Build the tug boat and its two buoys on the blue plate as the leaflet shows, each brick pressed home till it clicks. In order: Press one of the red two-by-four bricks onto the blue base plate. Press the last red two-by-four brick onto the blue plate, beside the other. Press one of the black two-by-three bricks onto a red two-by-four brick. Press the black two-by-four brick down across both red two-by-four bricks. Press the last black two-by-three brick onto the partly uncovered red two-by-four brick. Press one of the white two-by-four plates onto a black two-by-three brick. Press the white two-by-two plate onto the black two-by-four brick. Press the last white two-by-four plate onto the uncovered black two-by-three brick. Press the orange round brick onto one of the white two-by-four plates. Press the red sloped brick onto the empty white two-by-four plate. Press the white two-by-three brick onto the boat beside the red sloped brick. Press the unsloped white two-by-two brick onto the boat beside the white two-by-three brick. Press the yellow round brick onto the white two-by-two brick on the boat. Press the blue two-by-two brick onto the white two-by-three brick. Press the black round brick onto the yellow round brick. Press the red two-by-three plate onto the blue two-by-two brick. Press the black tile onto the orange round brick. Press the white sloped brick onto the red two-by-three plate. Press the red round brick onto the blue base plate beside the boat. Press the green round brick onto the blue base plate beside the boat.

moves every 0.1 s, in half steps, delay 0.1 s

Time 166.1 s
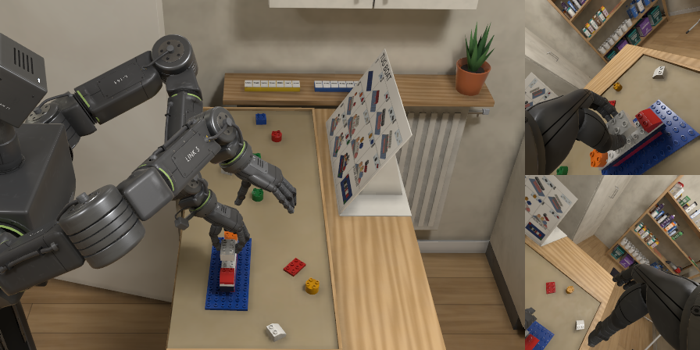C540 R504713483500600500600500500081t513490603i518589604m503590605r489590602l476588586e445665415 L485766504500600500400500501027t512482605i520443605m505442605r492464547l482465543e452687571

L497506499
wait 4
L500500500
hold
hold
Lt500485496r500499500
hold
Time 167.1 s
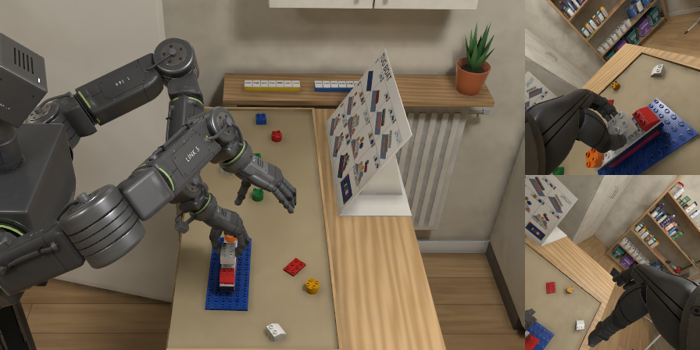C540 R504713483500600500600500500081t513490603i518589604m503590605r489590602l476588586e445665415 L485769504500600500400500502027t512482605i520443605m505442605r492464547l482465543e453689571

hold
hold
hold
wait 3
L498512501500498500500
L498524501500496500500e510512488
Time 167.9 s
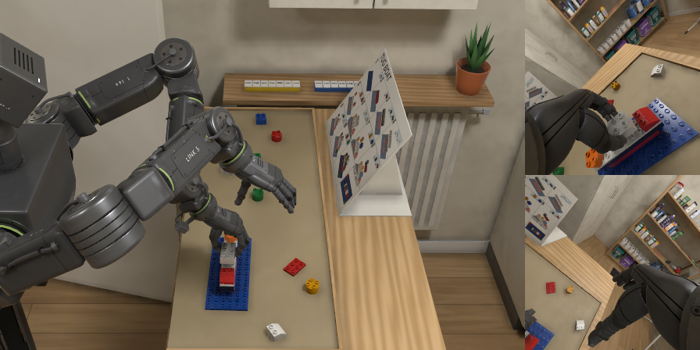C540 R504713483500600500600500500081t513490603i518589604m503590605r489590602l476588586e445665415 L485769504500600500400500502027t511482604i520443605m505442605r492464547l482465543e453689571

L499530498
L497526495500496500500
L496518493
L497512495
L498510496t502484496
